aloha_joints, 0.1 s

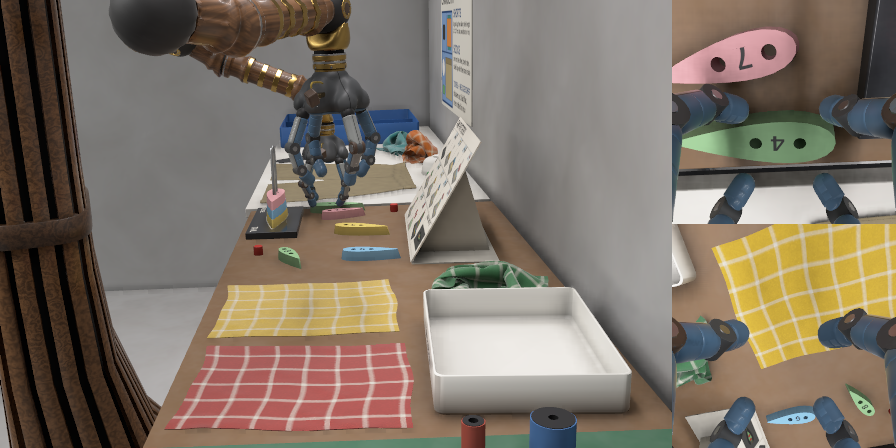R joints 93 55 -118 130 46 -94 -56, 420 -330 259, 1 0 -100, -18 98 0, 85, tips 0 -52 179, 51 0 179, 0 52 179, -52 0 179. L joints 62 47 -102 71 50 -68 45, 626 396 40, 0 0 -100, -92 -40 0, 86, tips 0 53 179, 52 0 178, 0 -53 179, -52 0 178. Torso joints 638. Base. Camera 3 -1629 522, 29 92 -26, 95 -31 -4
[1.087, 0.815, -1.787, 1.237, 0.876, -1.187, 0.785, 0.44, 0.000, 0.053, 0.179, 0.052, 0.000, 0.178, 0.000, -0.053, 0.179, -0.052, 0.000, 0.178, 1.623, 0.963, -2.067, 2.267, 0.801, -1.632, -0.974, 0.43, 0.000, -0.052, 0.179, 0.051, 0.000, 0.179, 0.000, 0.052, 0.179, -0.052, 0.000, 0.179, 0.638, 0.000, 0.000, 0.000]

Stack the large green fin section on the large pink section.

[1.067, 0.809, -1.797, 1.194, 0.881, -1.148, 0.780, 0.44, 0.000, 0.053, 0.179, 0.052, 0.000, 0.178, 0.000, -0.053, 0.179, -0.052, 0.000, 0.178, 1.623, 0.961, -2.068, 2.265, 0.797, -1.634, -0.968, 0.43, 0.000, -0.052, 0.179, 0.052, 0.000, 0.179, 0.000, 0.052, 0.179, -0.052, 0.001, 0.179, 0.639, 0.000, 0.000, 0.000]
